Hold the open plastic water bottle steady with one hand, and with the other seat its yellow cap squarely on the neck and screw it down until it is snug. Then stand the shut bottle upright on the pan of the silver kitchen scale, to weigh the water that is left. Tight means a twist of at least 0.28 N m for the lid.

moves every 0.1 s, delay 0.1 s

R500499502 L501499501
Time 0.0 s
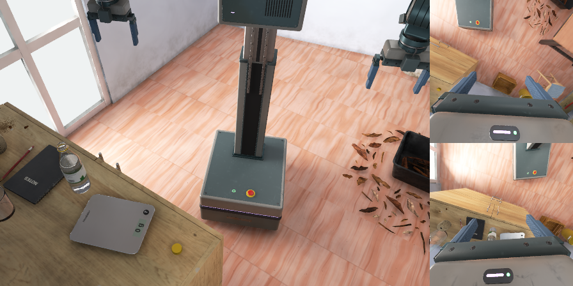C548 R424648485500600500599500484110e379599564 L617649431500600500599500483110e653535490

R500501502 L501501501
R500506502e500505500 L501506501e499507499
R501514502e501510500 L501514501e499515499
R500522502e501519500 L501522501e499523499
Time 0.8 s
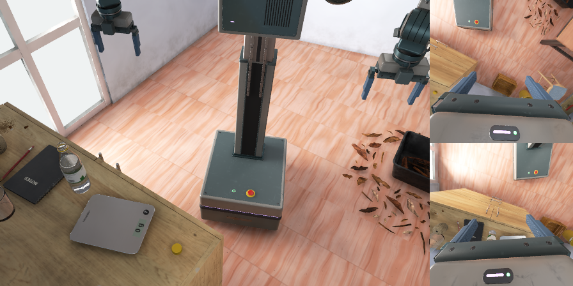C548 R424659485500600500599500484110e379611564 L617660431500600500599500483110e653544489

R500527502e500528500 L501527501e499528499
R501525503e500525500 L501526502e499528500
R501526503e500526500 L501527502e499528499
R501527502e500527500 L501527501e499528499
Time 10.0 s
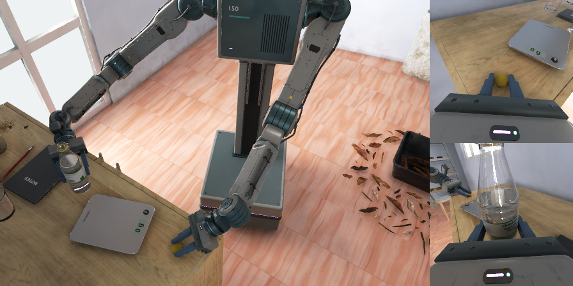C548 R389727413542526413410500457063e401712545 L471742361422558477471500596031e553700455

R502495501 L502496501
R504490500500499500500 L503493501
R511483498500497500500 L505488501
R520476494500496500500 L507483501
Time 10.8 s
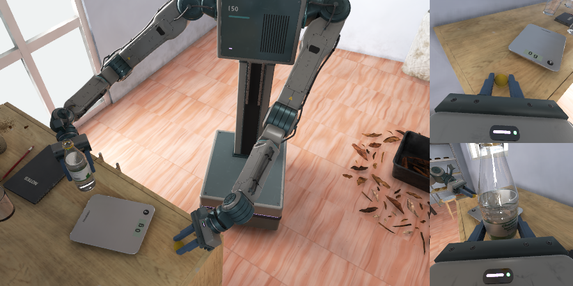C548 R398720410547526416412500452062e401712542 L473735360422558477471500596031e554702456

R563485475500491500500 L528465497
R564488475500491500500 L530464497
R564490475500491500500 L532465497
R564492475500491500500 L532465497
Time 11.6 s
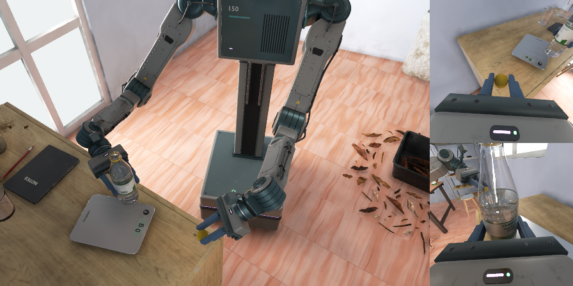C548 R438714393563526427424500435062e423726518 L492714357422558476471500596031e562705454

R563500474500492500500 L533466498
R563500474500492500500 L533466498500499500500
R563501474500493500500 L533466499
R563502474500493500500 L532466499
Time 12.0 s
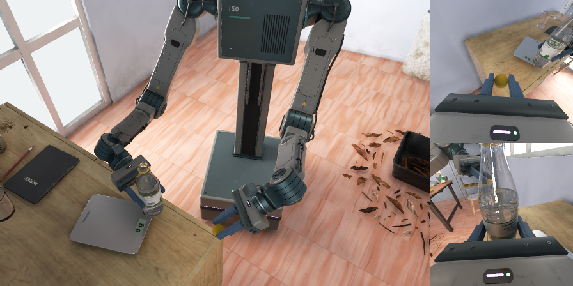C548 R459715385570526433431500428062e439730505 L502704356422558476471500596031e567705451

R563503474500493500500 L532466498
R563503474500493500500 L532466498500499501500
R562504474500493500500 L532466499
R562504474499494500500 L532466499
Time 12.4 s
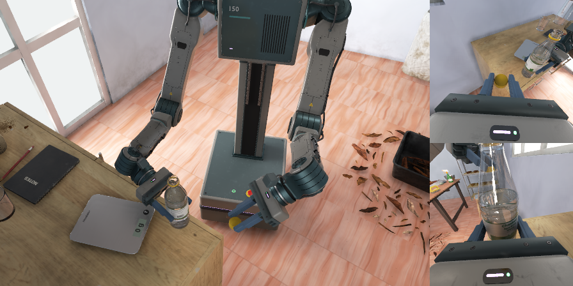C548 R482717375576526440438501422062e460729492 L514692355422557475470500595031e575702447

R561504474499494500500 L529469500500499500500
R561505474500494500500 L527473500
R561505474500494500500 L522480500
R561506474500495500500 L519488500
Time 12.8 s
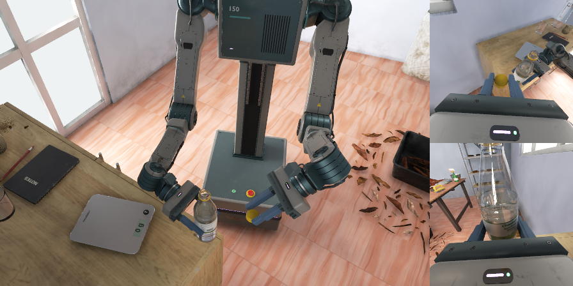C548 R500719367579526445443500418062e470725485 L522683355422557474469500595031e579700444

R560506475500495500500 L512496500
R557505477500495500500 L507501501
R549504481
R540503485500497500500
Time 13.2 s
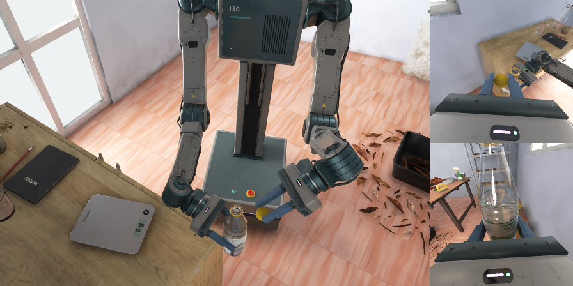C548 R522722357583526450449500414062e484716474 L528681354422557474469500595031e583699443

R528501489499498500500
R519499493
hold
R504498500500500500500
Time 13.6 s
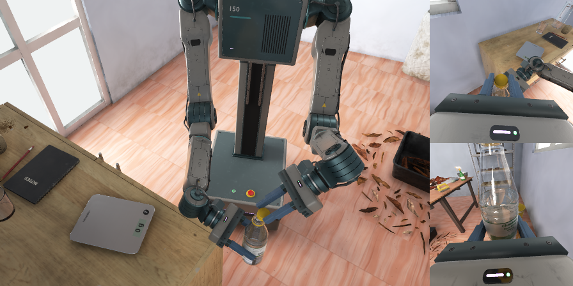C548 R532723353584526452451500413062e488712471 L528682354422557474469500595031e583700444

hold
hold
L499498502499499500500
hold
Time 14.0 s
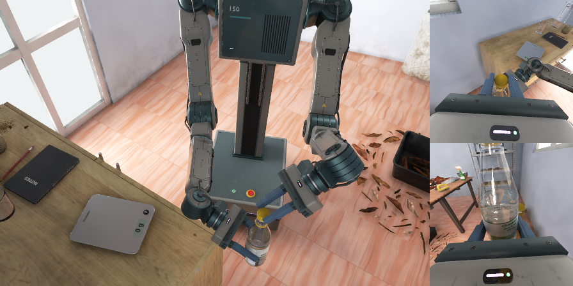C548 R533724353584526452451500413062e488711470 L528682355422557474469500595031e583700444

hold
L500498502500500500500
hold
hold
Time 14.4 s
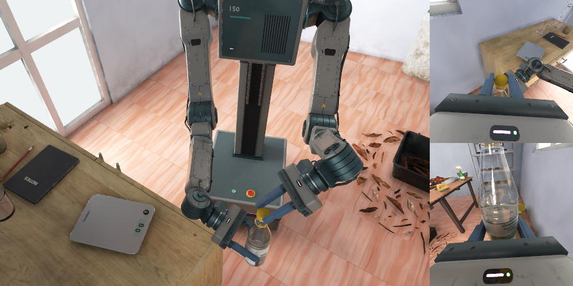C548 R533724353584526452451500413062e488711470 L527682355422557473468500595031e583700444

R498497503
hold
hold
hold
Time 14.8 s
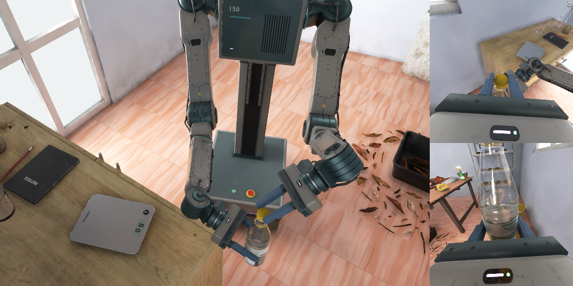C548 R532724353584526452451500413062e488711471 L528682355422557474468500595031e583700444

hold
L499499502500500500497
L497500502
L497503502
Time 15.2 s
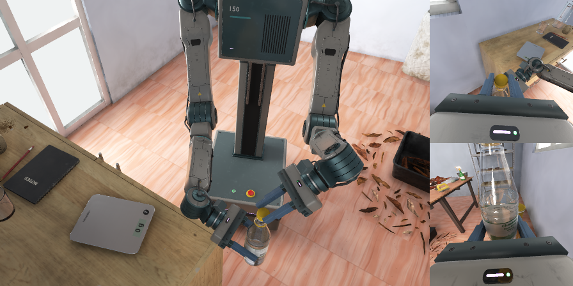C548 R532724353584526452451500413062e488711471 L527682355422557474468500595031e583700444

L498505502
L499505502
L500504502
hold
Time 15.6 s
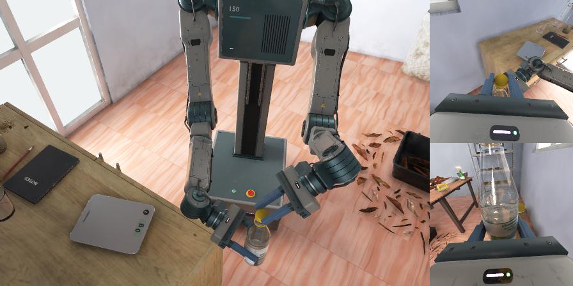C548 R532724353584526452451500413062e488711471 L527684355422557474468500595031e583701445

L500500502
hold
hold
hold
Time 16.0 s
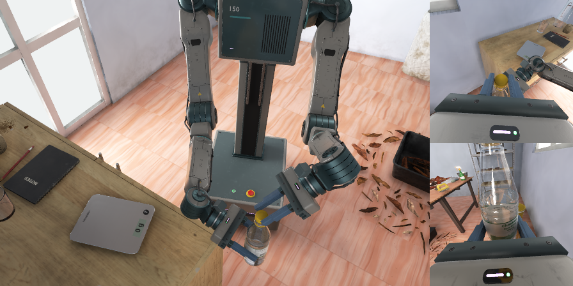C548 R532724353584526452451500413062e488711471 L527684355422557474468500595031e583701445

hold
L498498503
hold
L498497503
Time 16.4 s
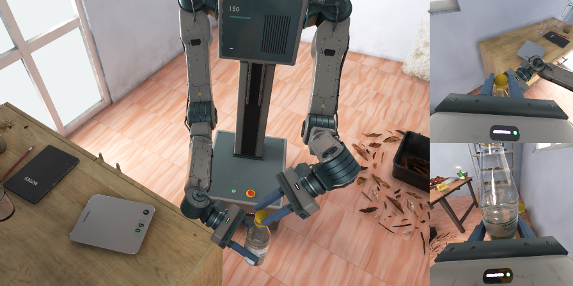C548 R532724353584526452451500413062e488711471 L527684355422557474468500595031e582701445

hold
hold
hold
L500499502500500500496
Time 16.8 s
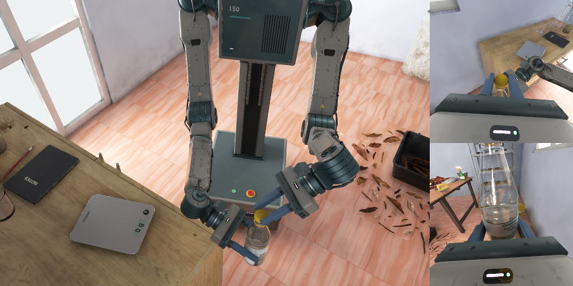C548 R532724353584526452451500413062e488711471 L526684355422557474468500595031e582701445

L501499501
L501501501
L501501501
L501502502
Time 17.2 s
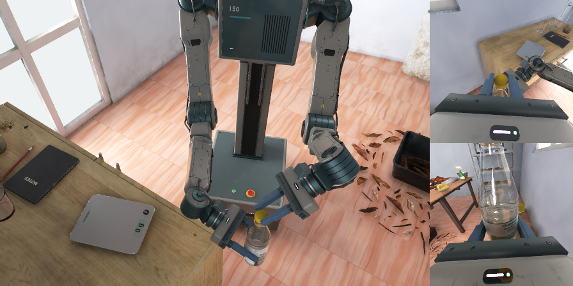C548 R532724353584526452451500413062e488711471 L527685355422557474468500595031e582702445

L500502502499500500505
L500502502
L500502502
L500500502500500500500
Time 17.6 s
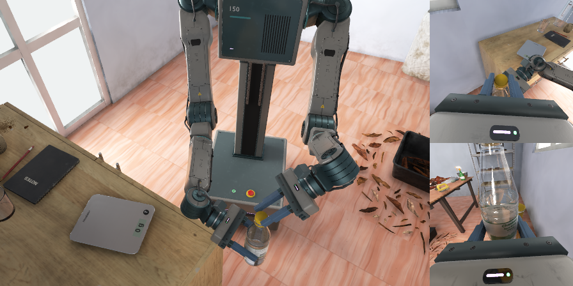C548 R532724353584526452451500413062e488711471 L527686355422557474468500595031e583702445

hold
hold
L500500502
hold
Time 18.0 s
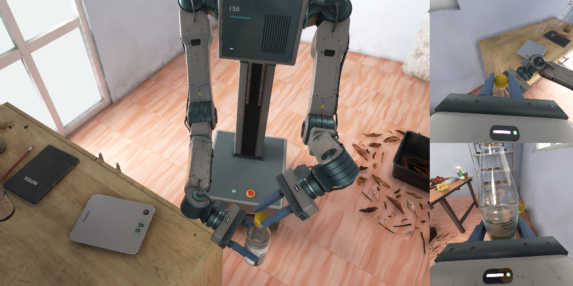C548 R532724353584526452451500413062e488711471 L527686355422557474468500595031e583702445

L500501502
L500501502500500500511
hold
hold
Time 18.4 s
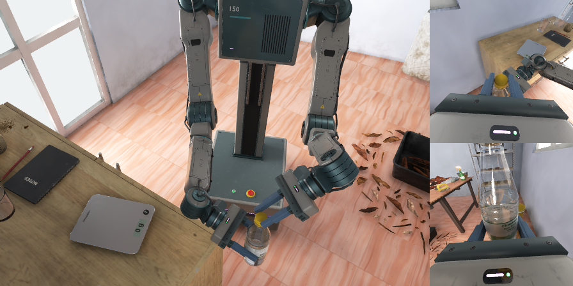C548 R532724353584526452451500413062e488711471 L527687355422557474468500595031e583703446

hold
hold
hold
L499498501500500499500
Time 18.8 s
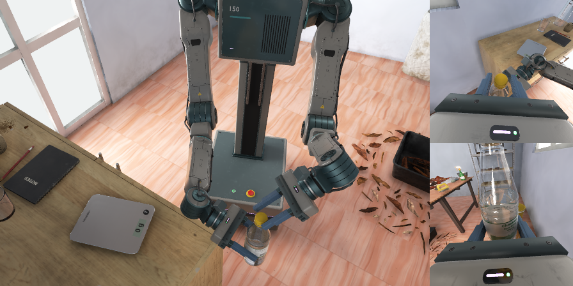C548 R532724353584526452451500413062e488711471 L527687355422557474468500595042e583703446

L500497501501500496500
L500497501502500492500
L500498502504500487500
L500499502505500482500
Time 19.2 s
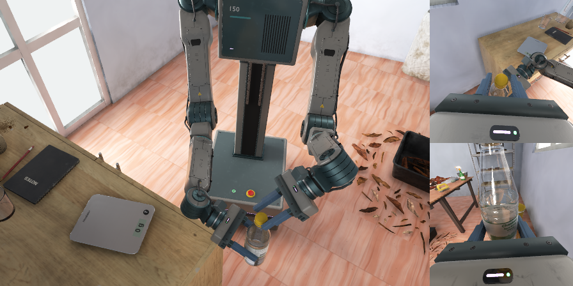C548 R532724353584526452451500413062e488711471 L527687355425562475468500595042e582702445

L500500502507500479500
L500500502507500477500
L500500502507500477500
L501500503507500477500
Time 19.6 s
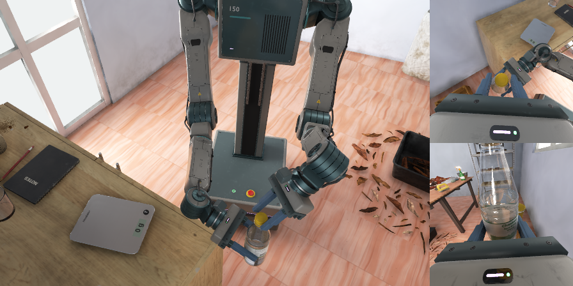C548 R532724353584526452451500413062e488711471 L527688355442579481468500595042e576693442

L502500503507500477500
L502500503507500477500
L502499502507500477500
L502499502507500477500
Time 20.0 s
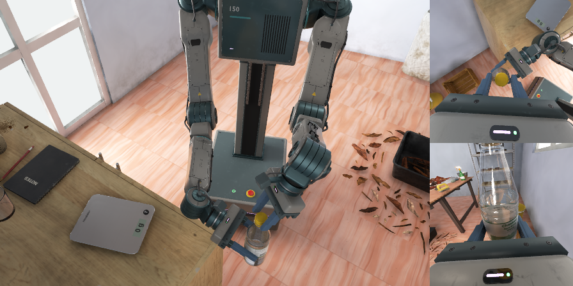C548 R532724353584526452451500413062e488711471 L527689355464592488468500595042e569683439

L502499503507500477500
L502498503506500478500
L502498504505500480500
L502497503504500484500
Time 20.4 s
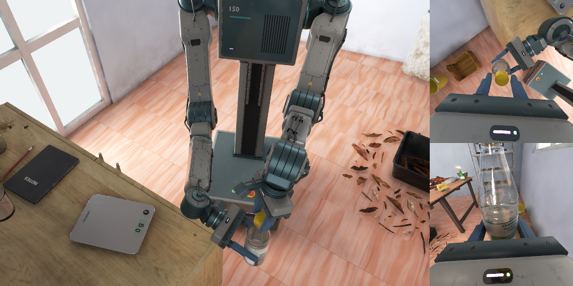C548 R532724353584526452451500413062e488711471 L528689355489599496468500595042e563670437

L502498503
hold
hold
hold
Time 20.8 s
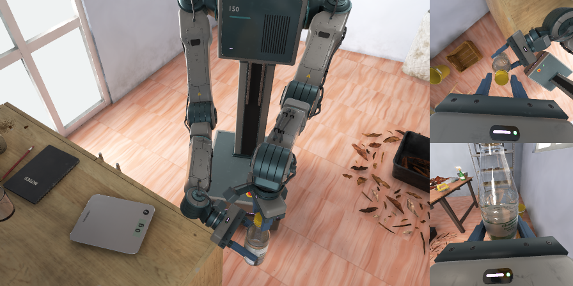C548 R532724353584526452451500413062e488711471 L528689355500600500468500595042e560662436

L501498502500500500500
hold
hold
hold
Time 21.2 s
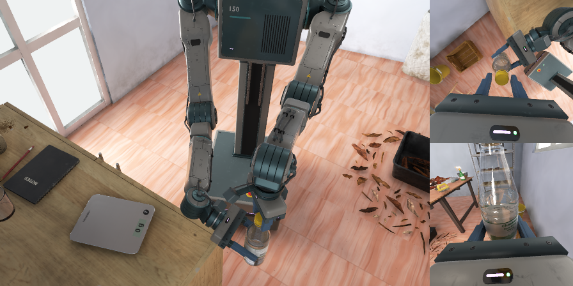C548 R532724353584526452451500413062e488711471 L528689355500600500468500595042e560662436

L501498503500500500496
hold
L500498504
hold
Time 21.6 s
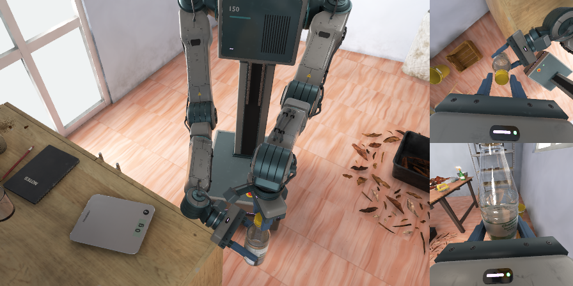C548 R532724353584526452451500413062e488711471 L528689355500600500468500595038e560661436

L500498503500500500496
hold
L501498502500500500496
hold
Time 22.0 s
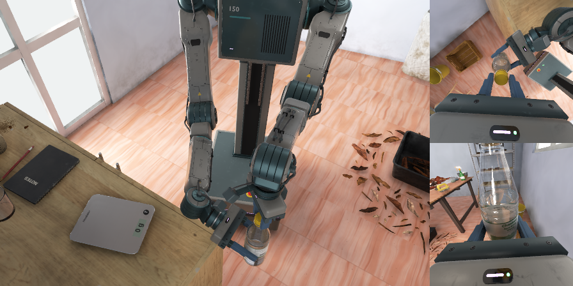C548 R532724353584526452451500413062e488711471 L528689355500600500468500595031e560661436

L501498502499500500496
hold
L500499503500500500496
L500500503
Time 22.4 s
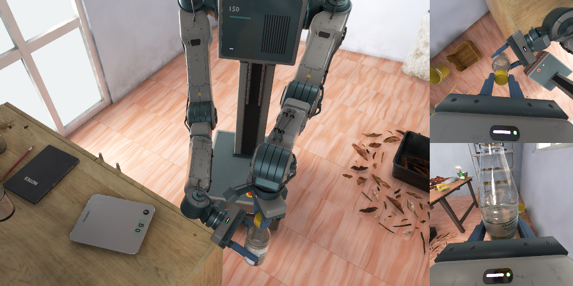C548 R532724353584526452451500413062e488711471 L528689355500600500468500595031e560662436

L500501503500504500500
L501501503499512500500
L501500503499524500505
L501500502500537500500
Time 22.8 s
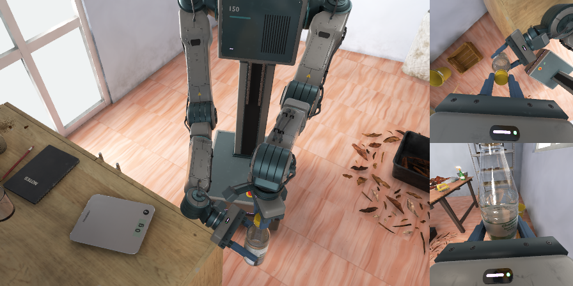C548 R532724353584526452451500413062e488711471 L528689355500600500479500598031e560662437

L501500502500549500500
L501500502500559500500
L501500502499565500500
L501500503499567500500
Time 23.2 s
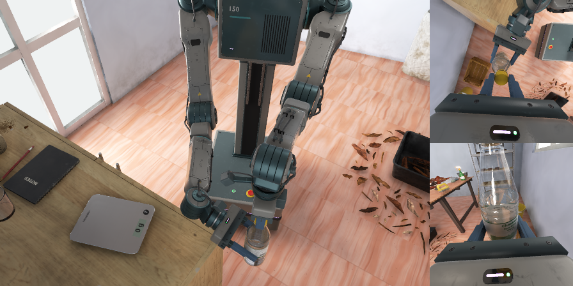C548 R532724353584526452451500413062e488711471 L528690355500600500529500596031e560662436

L501500503499568500500
L500501502499568500500
L500501502499569500500
L500501502500569500500
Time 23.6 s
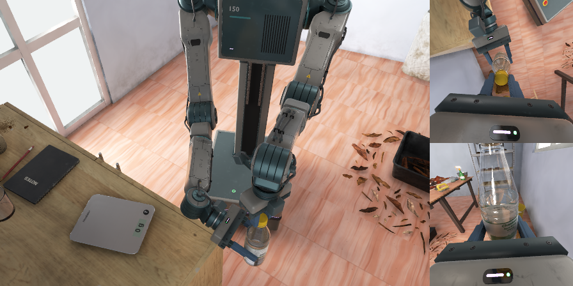C548 R532724353584526452450500413062e488711471 L528690355500600500592500540031e560662437

L500500502500569500500
L500500502500569500500
L500500503499569501500
L500501503499569501500
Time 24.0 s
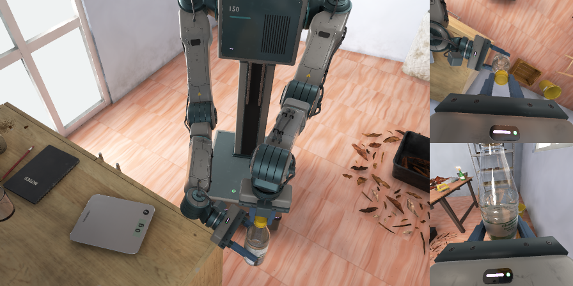C548 R532724353584526452451501413062e488711471 L528690355500600500593500464031e559661436

L500501503500569501500
L500501502500569500500
L500501502500569500500
L500501503500568500500
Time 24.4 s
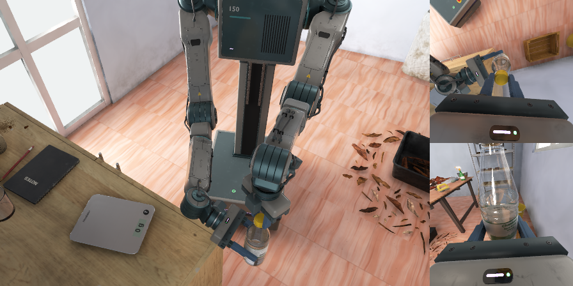C548 R532724353584526452451501413062e488711471 L528690355500600500550500413031e559662437

L500500503500568501500
L501500503500569500500
L501501503500569500500
L501501503500569500500
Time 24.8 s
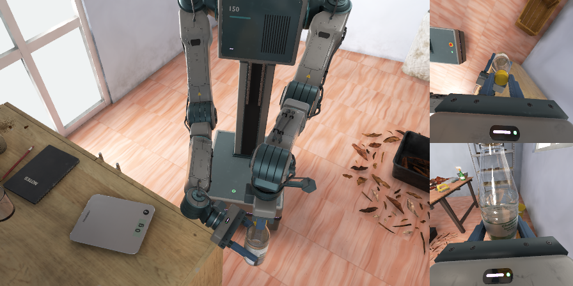C548 R532724353584526452451501413062e488711471 L528690355500600500475500403031e559662437

L500501503500566500500
L500501503500563500500
L501501503500555500500
L501500503500545500500
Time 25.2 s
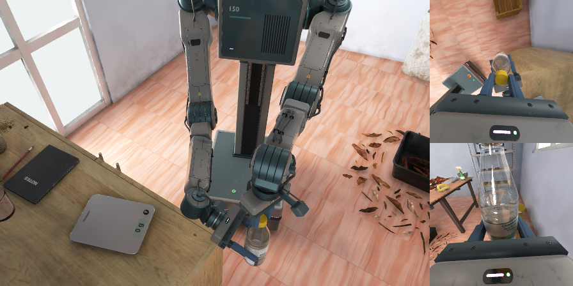C548 R532724353584526452451500413062e488711471 L528690355500600500417500445031e560662437

L501500503500535500500
L501500503500526500500
L501501503500518500500
R500497502
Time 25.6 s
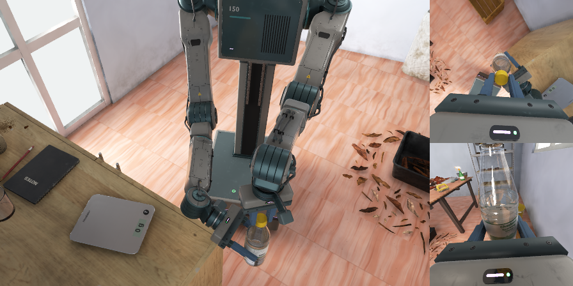C548 R532723353584526452450500413062e488712471 L528690355500600500402500482031e560663437

hold
hold
hold
R500497502500499500497
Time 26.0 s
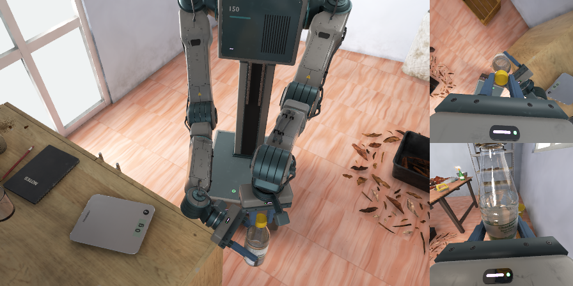C548 R532724353584526452450500413062e488712471 L528691355500600500401500486031e560663437

hold
hold
R500497502500500500497
R500497502500500500497
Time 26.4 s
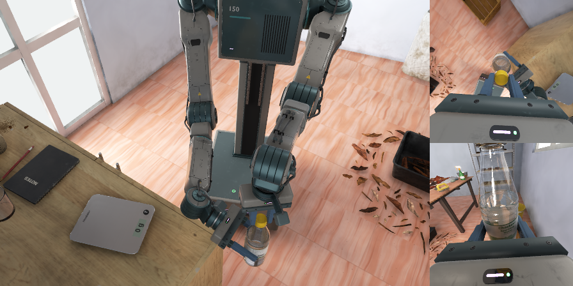C548 R532724353584526452450500413061e488711471 L528691355500600500401499486031e560663437

hold
hold
R500497502500499499497
hold
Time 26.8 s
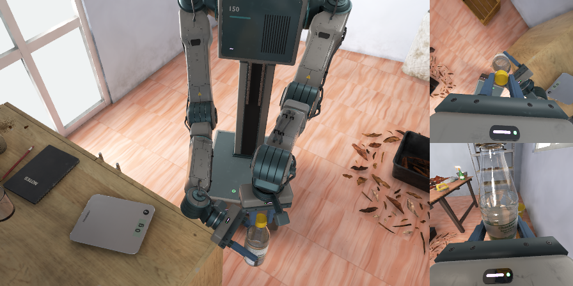C548 R532724353584526452450500413061e488711471 L528691355499600500401499486031e560663437

hold
hold
L501498503500505500500
L501498503500509500500
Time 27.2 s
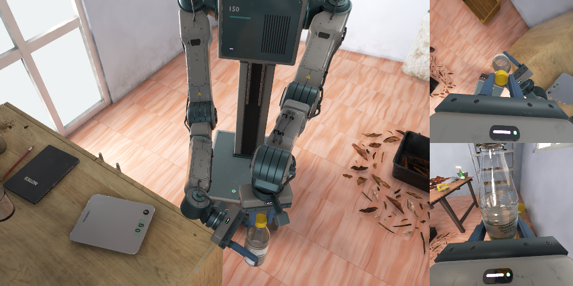C548 R532724353584526452451500413061e488711470 L528691355499600500401499487031e560663437

L501498503500512499500
L501498503500512499500
R500497502500499500497 L501498503500509499500
R500497502500500500497
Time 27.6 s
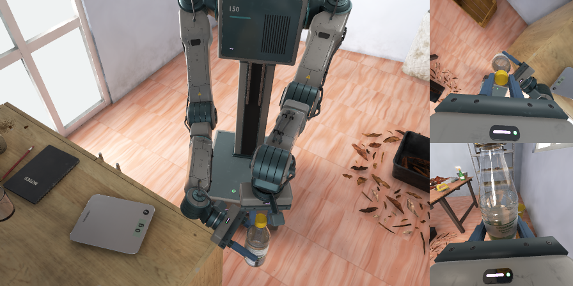C548 R532724353584526452450500413060e488711471 L528691355500600500400500498031e559663437

hold
R500497503500499499500
R500497503500498499497
hold
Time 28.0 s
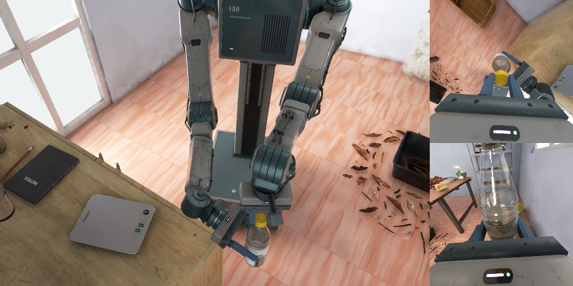C548 R532723353583526451450500414060e488712471 L528691355500600500400500499031e560663437

hold
hold
R500497503500499500497 L501498502500502500527
hold
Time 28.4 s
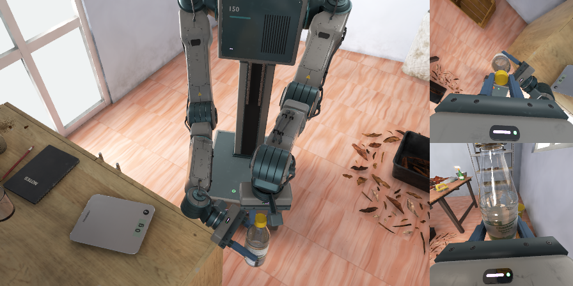C548 R532724353583526451450500414060e488712471 L528691355500600500400500499031e560663437

hold
hold
hold
R500497502
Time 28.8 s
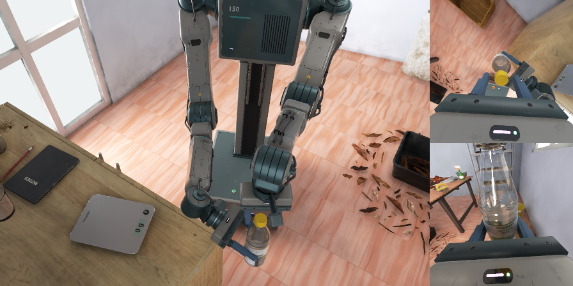C548 R532724353584526452450500413060e488712471 L528691355500600500400500500058e560663437

R500497502500499499500 L500496503
L501493503
R498496502 L504486502
R494494503499501500500 L508479501
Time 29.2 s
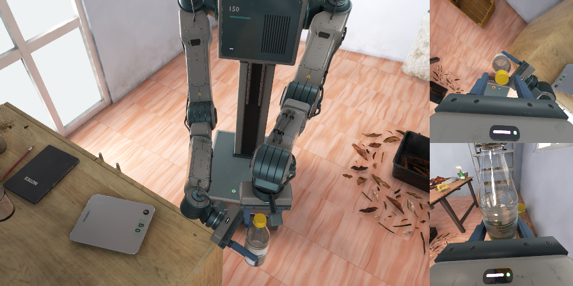C548 R532724353584526453451501413060e488711470 L528689355500600500400500501058e560662436

R485491505499502500500 L516478500
R473490508499504500500 L523483499
R459490512500505500500 L526492499
R447490514500507500500 L522498499
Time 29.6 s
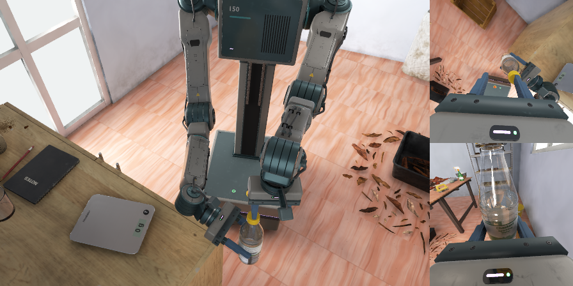C548 R525721355582526450448500415060e485715473 L535684354500600500400500501058e563661435

R438490516500508500500 L514501500
R434490517500508500500 L506500501
R432490518499508500500
R433490518499508500500
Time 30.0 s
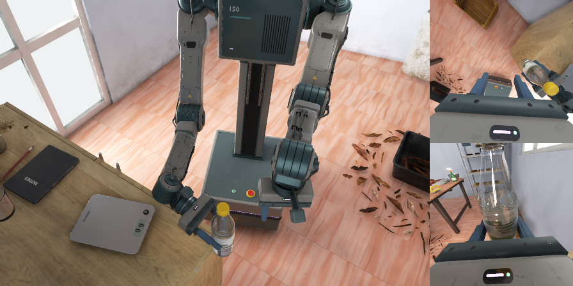C548 R503719359577526442440500420060e473721480 L538684354500600500400500501058e565662435

R433491517500509499500
R434491517500509499500
R433491517500509500500
R433491518499509500500
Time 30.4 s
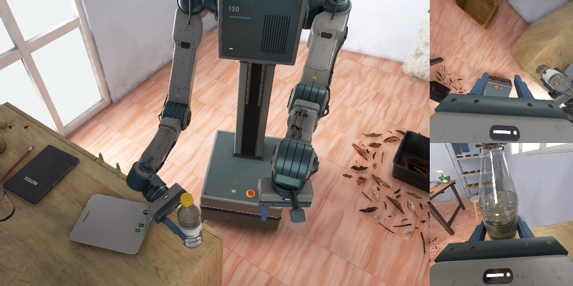C548 R484717363572526436433500425060e463724485 L538684354500600500400500501058e565662435

R433491518499509500500
R433492518500509500500
R433492518500509500500 L502498502
R433493518500509500500
